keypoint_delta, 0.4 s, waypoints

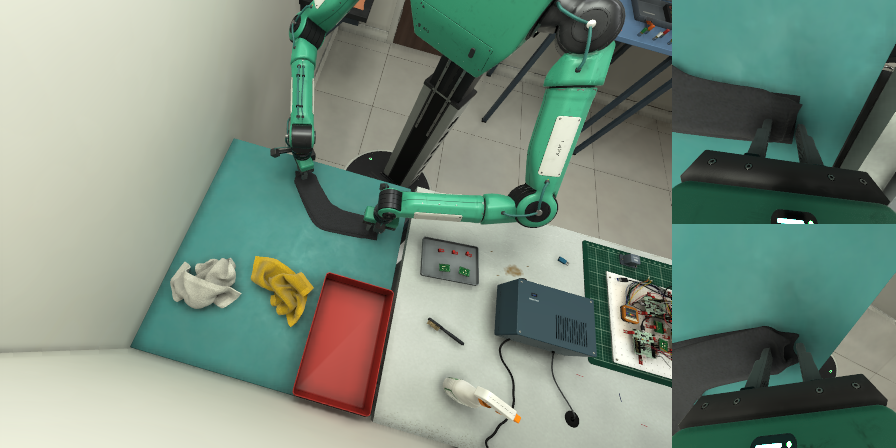R -32 994 599, 0 100 0, -39 0 92, 36. L 236 997 381, -1 100 -1, 97 1 -22, 36. Base. Camera 1020, 9 93 37, 100 -10 0

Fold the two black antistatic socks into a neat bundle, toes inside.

R497465520495498494494500493 L556439465501499513500499508 B500500500
